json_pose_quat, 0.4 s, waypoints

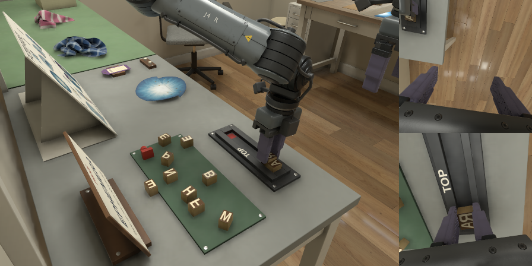R 355 -231 839, -1 -11 -99, 0 99 -11, 27. L 462 -38 1026, 0 0 -100, 0 100 0, 94. Camera 738 -671 1305, -68 44 -58, 55 84 0
{"right": {"position": [0.355, -0.231, 0.839], "rotation": [0.003, -0.001, -0.999, 0.054], "gripper": 0.027}, "left": {"position": [0.462, -0.038, 1.026], "rotation": [0.000, 0.000, 1.000, 0.000], "gripper": 0.094}}

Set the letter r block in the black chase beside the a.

{"right": {"position": [0.357, -0.234, 0.832], "rotation": [0.001, -0.001, -1.000, -0.001], "gripper": 0.000}, "left": {"position": [0.462, -0.037, 1.025]}}
